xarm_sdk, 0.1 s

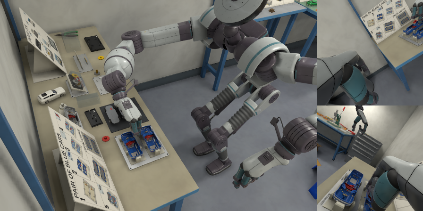R 740 179 80, -6 31 -95, 0 95 31, 0, tips 30 54 100, 26 60 154, 8 55 93. L 497 604 174, 0 0 -100, -100 1 0, 40, tips 21 -16 153, 21 -99 155, 9 -54 92. Base. Camera 1028 878 998, -35 -62 -70, -90 44 5
right.set_servo_cartesian([740.3, 178.7, 79.8, 162.0, -3.1, -179.1])
right.set_gripper_position(0)
right.move_thumb(29.9, 53.9, 100.0)
right.move_index(26.0, 59.5, 153.5)
right.move_middle(8.3, 54.6, 93.0)
left.set_servo_cartesian([497.1, 604.2, 173.8, -179.9, 0.0, -90.3])
left.set_gripper_position(284)
left.move_thumb(21.3, -16.1, 152.9)
left.move_index(21.5, -98.9, 154.8)
left.move_middle(8.9, -53.8, 92.4)
base.move(0.0, 0.0, 0.0)

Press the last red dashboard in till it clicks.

right.set_servo_cartesian([774.7, 179.7, 70.8, 162.1, -2.9, -179.0])
right.move_thumb(30.6, 54.4, 100.5)
right.move_index(25.8, 60.4, 153.5)
right.move_middle(8.2, 54.4, 93.3)
left.set_servo_cartesian([497.3, 604.1, 173.5, -179.9, -0.1, -90.4])
left.set_gripper_position(287)
left.move_thumb(21.3, -16.2, 152.9)
left.move_index(21.5, -99.6, 154.8)
left.move_middle(8.9, -53.8, 92.5)
base.move(0.0, 0.1, 0.0)
